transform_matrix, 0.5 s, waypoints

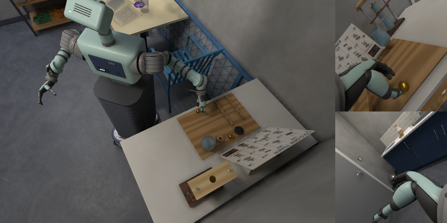R 295 -335 197, 67 73 -10, 69 -67 -28, 81, tips 13 -10 103, 18 89 104, 3 90 105. L -16 536 62, 0 0 -100, -77 -64 1, 34, tips 13 -16 105, 20 -63 105, 5 -63 105. Base. Camera 628 492 1115, -46 -13 -88, -31 95 3
right matrix: 0.270 0.688 0.674 0.295 -0.116 -0.671 0.732 -0.335 0.956 -0.275 -0.101 0.197; gripper: 0.081; thumb: 0.013 -0.010 0.103; index: 0.018 0.089 0.104; middle: 0.003 0.090 0.105
left matrix: 0.636 -0.772 -0.005 -0.016 -0.772 -0.636 -0.002 0.536 -0.001 0.005 -1.000 0.062; gripper: 0.034; thumb: 0.013 -0.016 0.105; index: 0.020 -0.063 0.105; middle: 0.005 -0.063 0.105
base: 0.000 0.000 0.000

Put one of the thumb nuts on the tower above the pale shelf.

right matrix: 0.270 0.688 0.674 0.295 -0.115 -0.672 0.732 -0.335 0.956 -0.275 -0.103 0.197
left matrix: 0.635 -0.772 -0.007 -0.020 -0.772 -0.635 -0.004 0.536 -0.001 0.008 -1.000 0.056; middle: 0.005 -0.062 0.105
